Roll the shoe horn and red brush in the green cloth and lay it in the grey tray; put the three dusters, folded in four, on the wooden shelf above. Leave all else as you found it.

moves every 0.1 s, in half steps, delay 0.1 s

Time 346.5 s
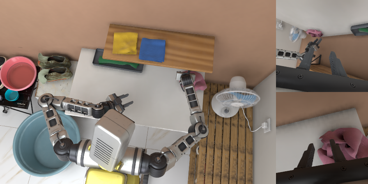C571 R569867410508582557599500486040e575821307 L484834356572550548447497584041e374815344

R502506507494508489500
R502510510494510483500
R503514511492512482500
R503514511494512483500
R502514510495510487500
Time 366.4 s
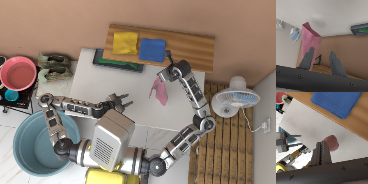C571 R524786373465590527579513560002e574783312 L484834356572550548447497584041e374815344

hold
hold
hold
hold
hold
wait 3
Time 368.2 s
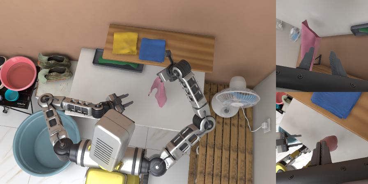C571 R524786373465590527579513560002e574783312 L484834356572550548447497584041e374815344

hold
hold
hold
hold
hold
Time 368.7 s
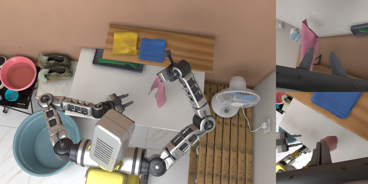C571 R524786373465590527579513560002e574783312 L484834356572550548447497584041e374815344

hold
hold
hold
hold
hold
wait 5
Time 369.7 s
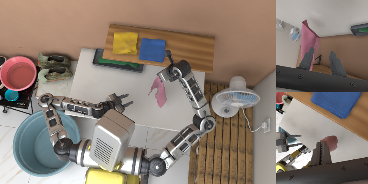C571 R524786373465590527579513560002e574783312 L484834356572550548447497584041e374815344

hold
hold
hold
hold
hold
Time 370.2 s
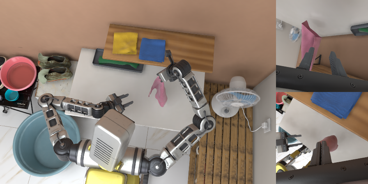C571 R524786373465590527579513560002e574783312 L484834356572550548447497584041e374815344

hold
hold
hold
hold
hold
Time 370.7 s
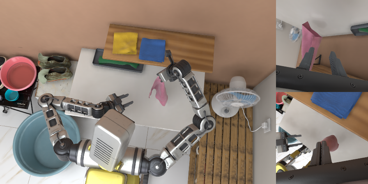C571 R524786373465590527579513560002e574783312 L484834356572550548447497584041e374815344

hold
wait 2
L503502500
L506504500500496497500
L510506498503494494500
L513508495504492493497
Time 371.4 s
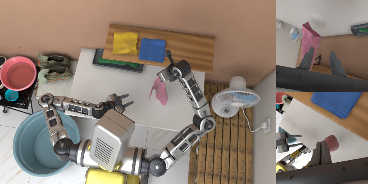C571 R524786373465590527579513560002e574783312 L485835356572549549446497584041e375816344

L515512495505488491500
L521516495508484488500
L524518495509482487500
L525516496509482487497
L525516496511482488500
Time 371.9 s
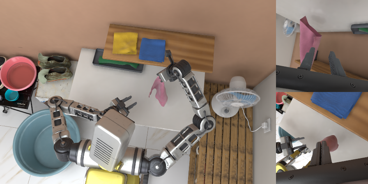C571 R524786373465590527579513560002e574783312 L489838355570539560436498577038e383828343

L525516496511482488500e549544493
L525516496509484487500
L524514497509484487497
L522512496511484488500
L522512496509484490500
